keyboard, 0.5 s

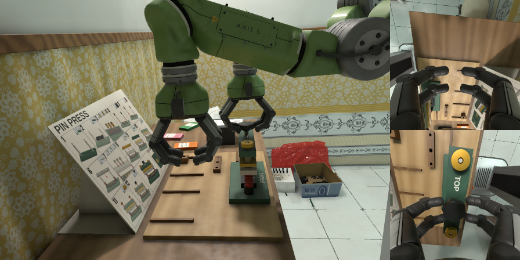R 115 254 742, 0 100 0, 100 0 0, 35, tips 18 -26 130, 18 26 131, -18 26 131, -18 -25 131. L -31 224 505, 0 100 -1, -100 0 6, 20, tips 18 18 131, 18 -18 130, -18 -18 130, -18 18 130. Base. Camera 420, -3 31 95, 100 9 0

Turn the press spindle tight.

R> s1 q33 x6 thumb 0 3 1 index 0 -5 -1 middle 0 -8 -1 ring 0 8 -1
